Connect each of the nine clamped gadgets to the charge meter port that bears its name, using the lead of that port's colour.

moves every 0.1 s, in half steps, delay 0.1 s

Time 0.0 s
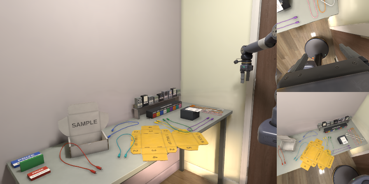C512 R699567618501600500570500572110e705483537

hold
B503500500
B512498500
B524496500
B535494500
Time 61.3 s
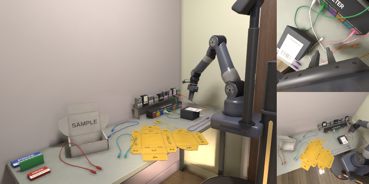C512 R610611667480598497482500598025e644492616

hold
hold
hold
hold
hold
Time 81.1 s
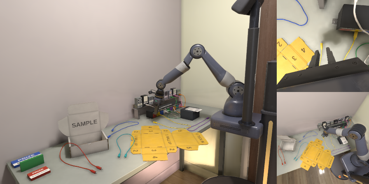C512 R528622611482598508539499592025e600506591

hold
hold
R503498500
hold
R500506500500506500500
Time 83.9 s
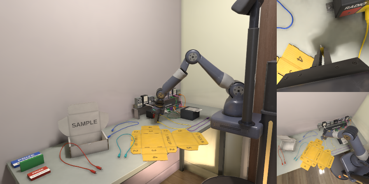C512 R530636608485598513564500577010e592515590

R484406518502504501500
R460420543502506501500
R442442561502508501500
R433462569502508501500
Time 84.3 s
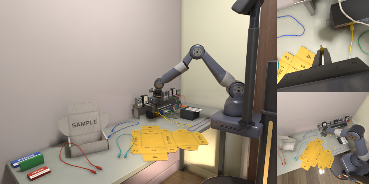C512 R522616616484598514567500574010e598508591

R430478573502506501500
R433488569502506504500
R448496553
R464502538
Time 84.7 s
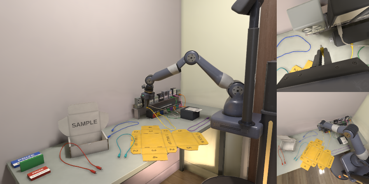C512 R509613629484597516570500571010e592517596

R483502520
hold
hold
hold
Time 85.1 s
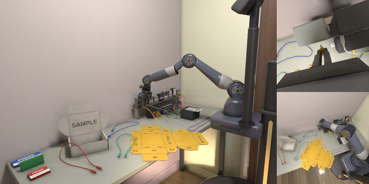C512 R505614632483597516570500571010e589522599

hold
R496498505
R491496508
R492498511
R494496508
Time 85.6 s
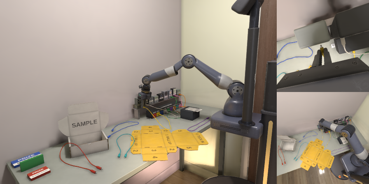C512 R504614633484597516570500571010e588523599

R494496508
R494498511
R490498513
R485496516
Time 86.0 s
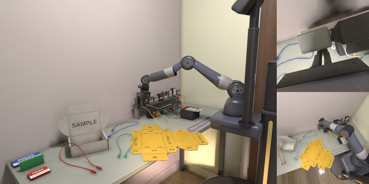C512 R503614635484597516570500571010e587526600

R484496518
R481496518
R485496516
hold
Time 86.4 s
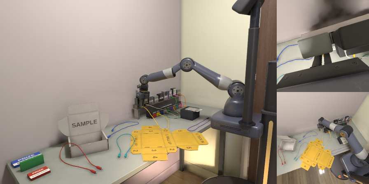C512 R502614636486598515571499571010e585529601

hold
R485500516
R484502518
hold
hold
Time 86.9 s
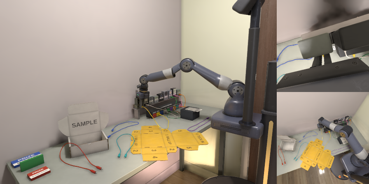C512 R502614636486598514571499571010e585530602

hold
R485500516
R495500506
R504500498505500506500
R507500498
hold
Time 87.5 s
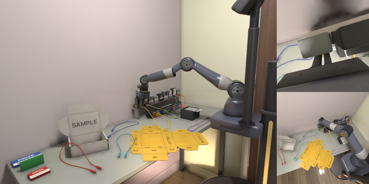C512 R501614636484597516571500571010e586526601

R506498499
hold
R506498499500500500515
hold
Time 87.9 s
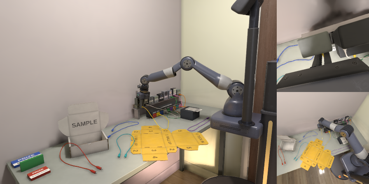C512 R502614636483597517571500571011e586526601

hold
hold
R504496498
R512480494
R525462494500502500500
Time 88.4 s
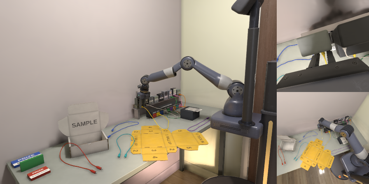C512 R502614636484597517570500571025e587526600

R545460506500512500500
R562472524498522499500
R576482539498530499500
R581490549498536499500
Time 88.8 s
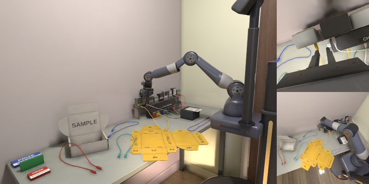C512 R511607637485597518576500565025e593517600

R580494553500538500500
R579498552500538500500
R576498549500538500500
R571498549498538499500
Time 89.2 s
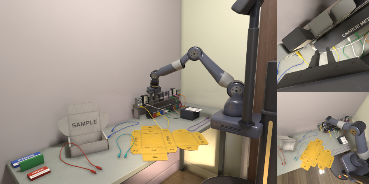C512 R527606648490597521591500542025e601509604

R570498547498536499500
R569498545500536500500
R568498543500538500500
R563500543498538499500
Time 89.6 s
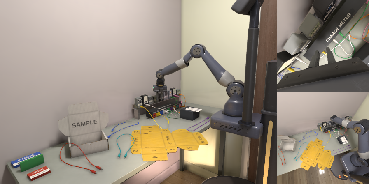C512 R544606659497598522599500511025e609505609

R565498544498538499500
R566498542500536500500
R564498541500536500500
R564498541500538500500
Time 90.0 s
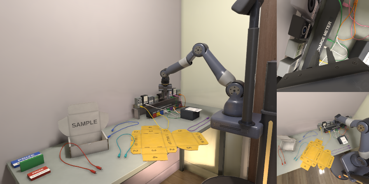C512 R556606668503598521599500486025e612504612

R564498541500538500500
R564498541500536500500
R566500542498538499500
R568500543498538499500
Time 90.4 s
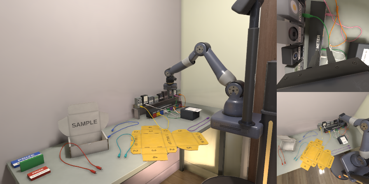C512 R571606678509598519590500456025e618503618

R568498543500536500500
R569498545500536500500
R571498546500536500500
R572500547500538500500
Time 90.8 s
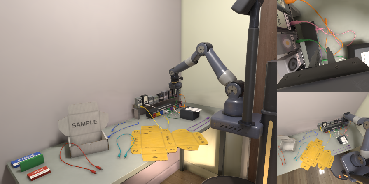C512 R586606687514598515574500433025e624504624

R574500548500536500500
R577502551500536500500
R568506543500530500500
R557512538500524500500
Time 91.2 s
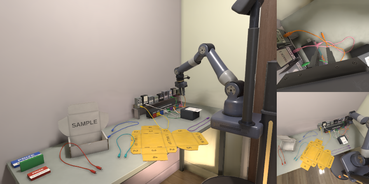C512 R600606697517598511556500417025e629505629

R538518523500514500500
R523520512500508500500
R509512504
hold
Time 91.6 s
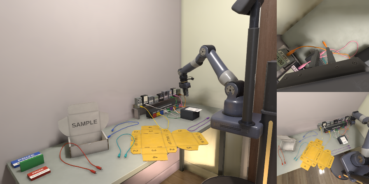C512 R609611703518598508544499410025e632508634

hold
R501498498
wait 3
R500500497
hold
hold
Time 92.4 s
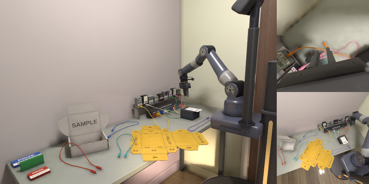C512 R609611703518598508544499410025e631508634

hold
R505504496499496504500
R508512493497492510500
R510520493494486515500
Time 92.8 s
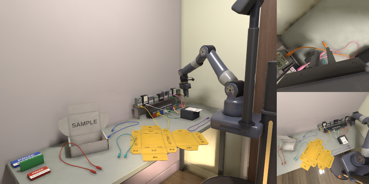C512 R609612703515598508546500411025e632508634

R512524491488480519500
R513524490486478522500
R514524488485478524500
R514526488483480522500
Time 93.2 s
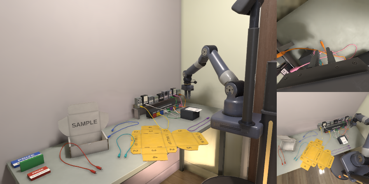C512 R612618700498600499560500420025e638509637

R513524490484480518500
R512518491488484513500
R509514492492490511500
R505508494495494506500
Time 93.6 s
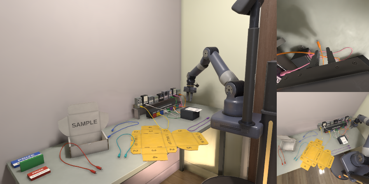C512 R614622699489599489568500427025e641512641

R502502497499498502500
hold
hold
R500516503502498497497
R496532505504498495497
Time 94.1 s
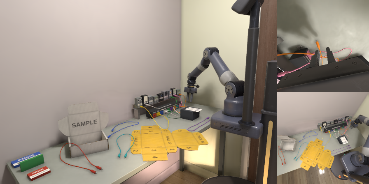C512 R614623698487598487570500428025e641512642

R488536509502498497500
R484528515
R484526511
R490528503
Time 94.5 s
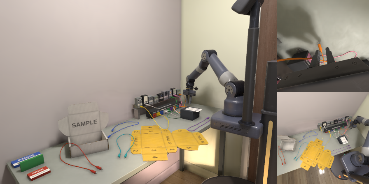C512 R612630701489599489571500429022e639517645

R494526498
R498524496
R500518497
R500512497
